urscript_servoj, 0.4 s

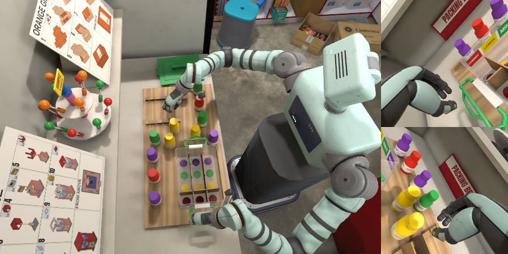R joints 42 52 -15 110 80 -100 53, 546 -258 176, 6 -2 -100, 96 28 5, 14, tips 12 26 104, 18 52 105, 3 53 106. L joints 45 38 -14 110 76 -117 68, 545 210 164, -1 0 -100, -99 15 0, 14, tips 12 -26 105, 18 -52 105, 3 -53 105. Torso joints 237. Base. Camera 617 286 1109, -12 -42 -90, -97 25 1
servoj([0.7395, 0.9118, -0.2669, 1.9271, 1.3980, -1.7431, 0.9267]) # right
rq_move(211) # right
set_thumb([0.012, 0.026, 0.104]) # right
set_index([0.018, 0.052, 0.105]) # right
set_middle([0.003, 0.053, 0.106]) # right
servoj([0.7788, 0.6595, -0.2468, 1.9180, 1.3227, -2.0506, 1.1816]) # left
rq_move(211) # left
set_thumb([0.012, -0.026, 0.105]) # left
set_index([0.018, -0.052, 0.105]) # left
set_middle([0.003, -0.053, 0.105]) # left
set_torso([0.237])
set_base([0.000, 0.000, 0.0000])

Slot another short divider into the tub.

servoj([0.6464, 0.9723, -0.1962, 1.8346, 1.3209, -1.7214, 1.0309]) # right
set_index([0.018, 0.053, 0.105]) # right
rq_move(210) # left
set_thumb([0.013, -0.026, 0.105]) # left
set_base([0.000, 0.000, 0.0001])
